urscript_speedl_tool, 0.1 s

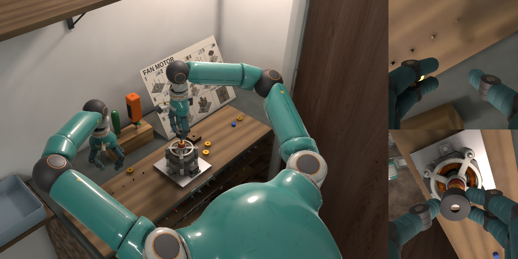R -54 853 1016, 1 100 0, -44 0 90, 25, tips 0 -21 145, 12 21 146, -12 22 147. L -300 945 948, 3 100 0, -98 3 -18, 31, tips 0 25 145, 12 -24 147, -12 -24 147. Base. Camera 1046, -1 64 77, 100 1 0

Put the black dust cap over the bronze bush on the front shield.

speedl(in_tool([-0.014, 0.016, 0.100, -0.04, -0.12, 0.01]), a=5) # right
rq_move(234) # right
set_thumb([0.000, 0.000, 0.000]) # right
set_index([0.000, 0.000, 0.000]) # right
set_middle([0.000, 0.000, 0.000]) # right
speedl(in_tool([0.000, 0.000, 0.000, 0.00, 0.00, 0.00]), a=5) # left
rq_move(192) # left
set_thumb([0.000, 0.000, 0.000]) # left
set_index([0.000, 0.000, 0.000]) # left
set_middle([0.000, 0.000, 0.000]) # left
set_base([0.000, 0.000, 0.00])
